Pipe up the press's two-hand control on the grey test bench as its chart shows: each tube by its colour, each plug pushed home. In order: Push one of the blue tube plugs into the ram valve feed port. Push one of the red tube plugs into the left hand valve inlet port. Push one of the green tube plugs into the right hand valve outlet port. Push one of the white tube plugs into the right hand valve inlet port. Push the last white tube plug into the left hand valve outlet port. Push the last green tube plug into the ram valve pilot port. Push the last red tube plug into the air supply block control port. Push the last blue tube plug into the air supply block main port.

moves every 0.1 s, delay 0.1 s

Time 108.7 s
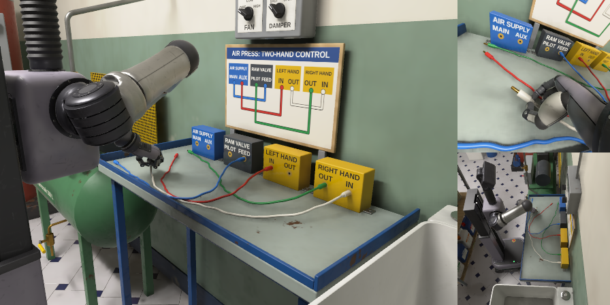C516 R442586525494588547599500512000t515529591i516545592m505537553r492535547e473501478

R547487465498520499500
R549491463498520499500t500507497i501494497r500501500
R550495462497519500500t500506497i501495497
R550498462497517500500
R550499462496516501500t500505498i501495498
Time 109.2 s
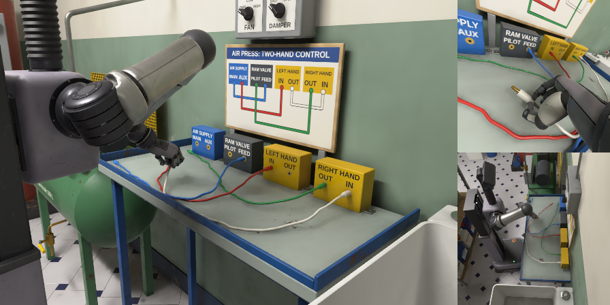C516 R464583510507590544599500483000t515529591i516545592m505537553r492536547e484497468

R550499462496516501500
R550499462496516501500e529496461
R550500462496516501500e527498459
R550500462497516500500e526498457
R550500462497516501500
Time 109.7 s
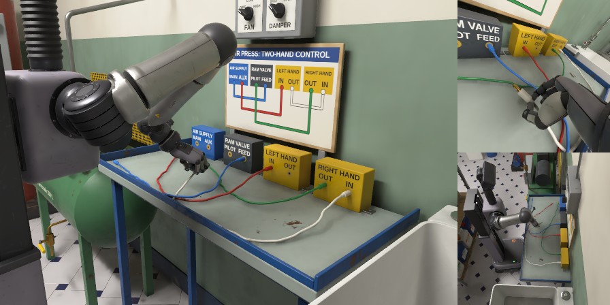C516 R485583495515592537593500463000t515528591i516545592m505537553r492536547e496495452

R551499463497516501500
R551500464496516501500
R553500468496517502500
R556501476495517503500
R559502485494518504500
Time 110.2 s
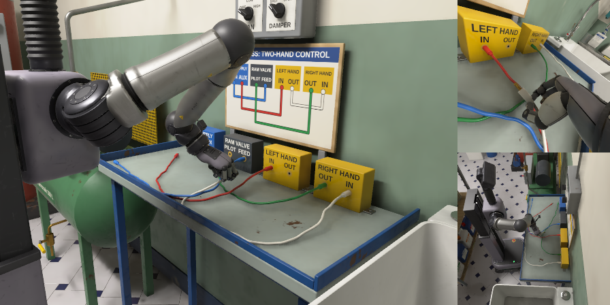C516 R504583483519594529583501445000t515528591i516545592m505537553r492536547e503494434

R559503498493517504500
R557504509493516505500
R551505516494514505500t500507497i501494497
R544504518495512505500t500508496i501493496
R534503517497508503500t501509496i502492495
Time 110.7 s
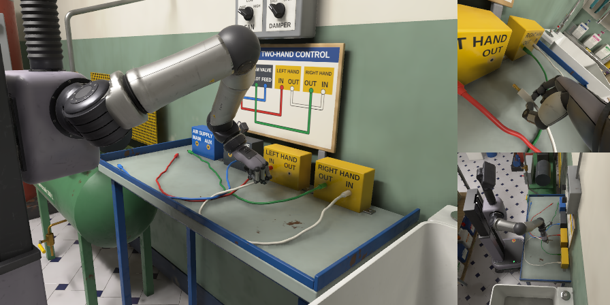C516 R526585485517597517570500428000t515529591i516545592m505537553r492536547e505498435

R525502514498505502500t501510495i502491495
R515501509t501511495i501490494
R507500505t501511494
hold
Rt501508496i502493496
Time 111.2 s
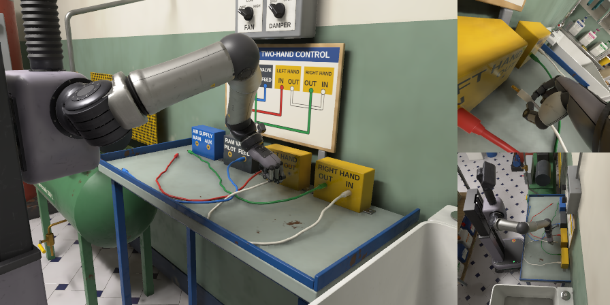C516 R533586488516598514566500425000t515529591i516545592m505537553r492536547e505501439

Rt500505498i501495498
Ri500495497
hold
hold
hold
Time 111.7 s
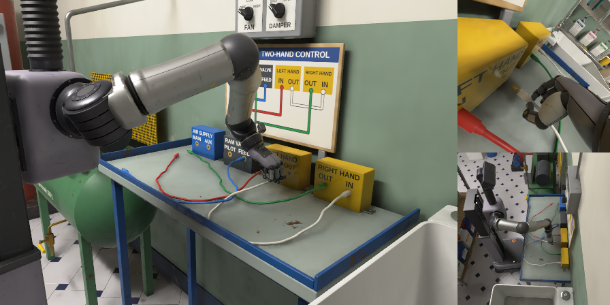C516 R532586488516598514566500425000t514529591i516545592m505537553r492536547e505501439

R498499500
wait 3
R501497503
R504496506
R506496507
R506496507
R506497506
R505498506
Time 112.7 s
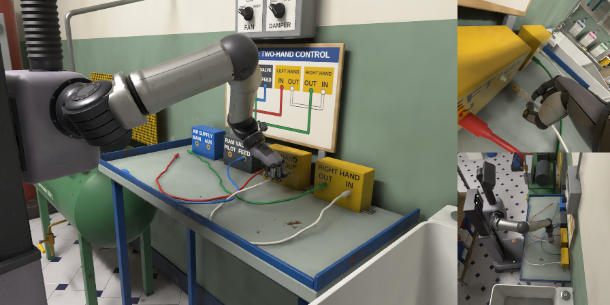C516 R534585490516598514566500425000t514529591i516545592m505537553r492536547e504501440

R505499505
R504499505
R504499505
R504499504
R503499503
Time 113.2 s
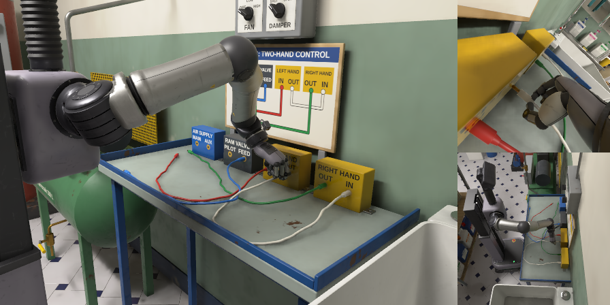C516 R537585493516598514566500425000t514529591i516545592m505537553r492536547e504502442

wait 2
Rt501507497i501493497
Rt501508496i501493496
Rt501509496i502492495
R500499501t501511494i502490493
R502499503t502514492i503487491
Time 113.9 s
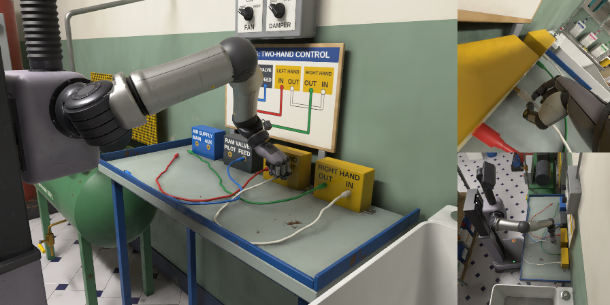C516 R537585493516598514566500425000t514529591i517545592m505537553r492536547e504502442

R505498506
R507498508
R510499509
R510500509
R510499511
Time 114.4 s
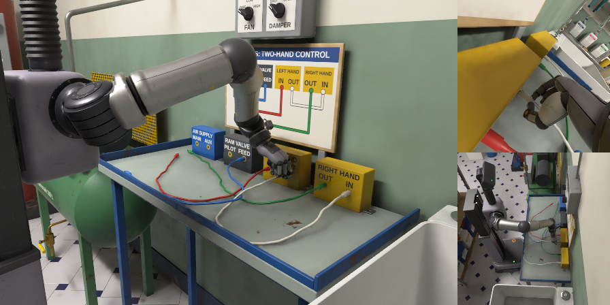C516 R539585494516598514566500425000t513530590i516545592m505537553r492536547e504503444

R508498511
R507497511
hold
hold
hold
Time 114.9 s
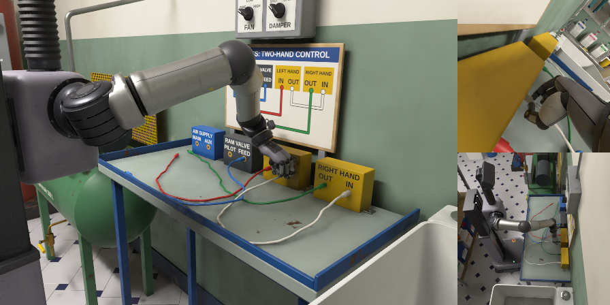C516 R540585495516598514566500425000t512530590i516545592m505537553r492536547e504504445

R500498503
R496499498
R495499497
R494499497
hold
hold
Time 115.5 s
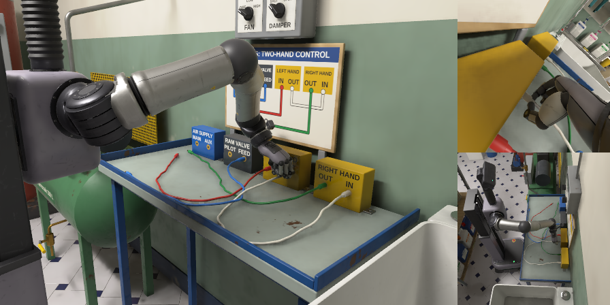C516 R539585495516598514566500425000t514530590i516545592m505537553r492536547e504503443

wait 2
Rt502512494i503489493
Rt501505497i501497496m500500502r500498503
Rt500496500i499507499m500499506r500498506
Rt500493501i499510500m500499505r500500506
Rt499493500i499510500r500499505
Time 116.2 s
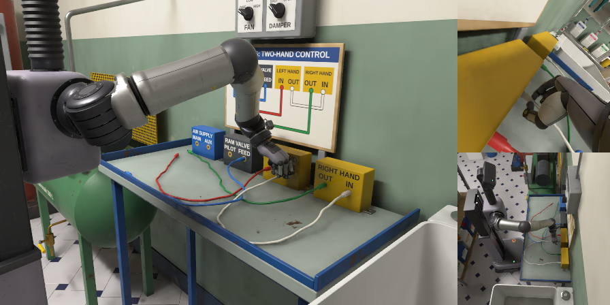C516 R539585494516598514566500425002t515528590i515549591m505537557r492534551e504502443

R499499499i499505500m500500502r500499503
Rt500499500i500501500m500500504
hold
R497495498
R495488496501500499500
